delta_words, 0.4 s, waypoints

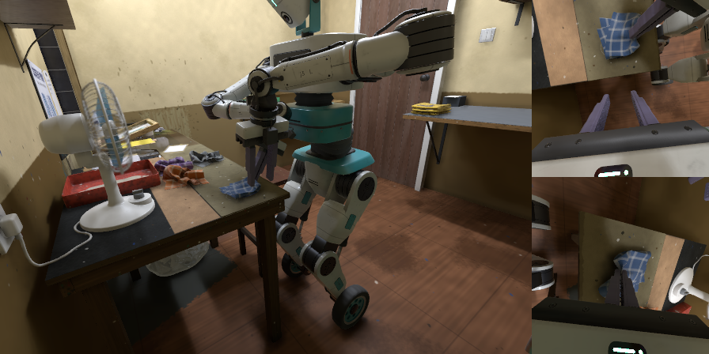R -67 349 833, -44 85 -28, -72 -52 -45, 3. L -31 270 651, -11 98 17, 85 0 53, 50. Base. Camera 1134, -2 38 93, 100 6 0

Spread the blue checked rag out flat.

R right 0 open 31 L right 0 B500500500
